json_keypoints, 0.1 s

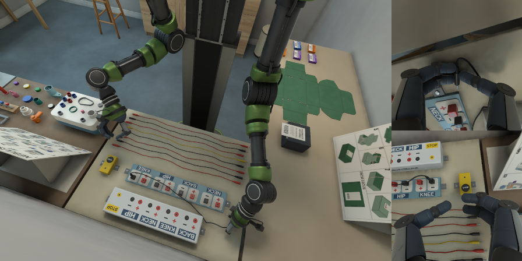R 404 -261 142, 58 1 -81, 1 -100 -1, 17, tips 0 -18 129, 12 16 131, -12 17 131. L 534 297 -2, 1 0 -100, 93 -36 1, 5, tips 0 12 127, 12 -10 130, -12 -10 130. Base. Camera 664 124 810, -52 -10 -85, -28 96 6
{"right": {"points": [334.5, -262.6, 239.6, 404.0, -242.3, 142.1, 404.4, -279.4, 141.7], "thumb": [0.0, -17.7, 129.3], "index": [11.5, 16.4, 130.7], "middle": [-11.5, 16.7, 130.9]}, "left": {"points": [532.3, 297.4, 118.3, 545.3, 292.9, -1.6, 522.3, 301.8, -1.8], "thumb": [0.0, 12.1, 127.3], "index": [11.5, -9.8, 129.7], "middle": [-11.5, -9.7, 129.6]}, "base": [0.0, 0.0, 0.000]}

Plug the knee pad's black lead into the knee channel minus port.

{"right": {"points": [335.6, -262.1, 239.7, 404.9, -242.0, 142.0, 405.3, -279.0, 141.7], "thumb": [0.0, -18.2, 129.0], "index": [11.5, 16.3, 130.7], "middle": [-11.5, 16.6, 131.0]}, "left": {"points": [530.1, 297.1, 109.1, 539.7, 293.4, -10.9, 521.0, 300.7, -10.9], "thumb": [0.0, 8.1, 126.3], "index": [11.5, -6.7, 129.1], "middle": [-11.5, -6.6, 129.0]}, "base": [-0.1, 0.1, 0.000]}
